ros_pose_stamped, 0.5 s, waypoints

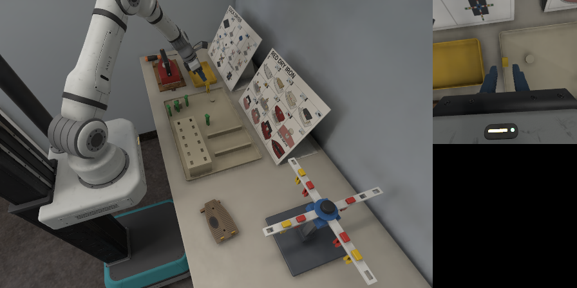R 523 448 112, 40 -2 -91, -2 -100 1, 28. Base. Camera 306 -519 811, 16 60 -78, 95 -31 -4
pose: {position: {x: 0.5231, y: 0.4475, z: 0.1119}, orientation: {x: 0.978, y: -0.010, z: 0.207, w: 0.007}}
gripper: {position: 0.0278}
base: {forward: 0.0000, left: 0.0000, turn_left: 0.000}

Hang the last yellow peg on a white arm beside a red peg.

pose: {position: {x: 0.5394, y: 0.4468, z: 0.0755}, orientation: {x: 0.978, y: -0.019, z: 0.206, w: 0.009}}
base: {forward: -0.0001, left: 0.0000, turn_left: 0.000}
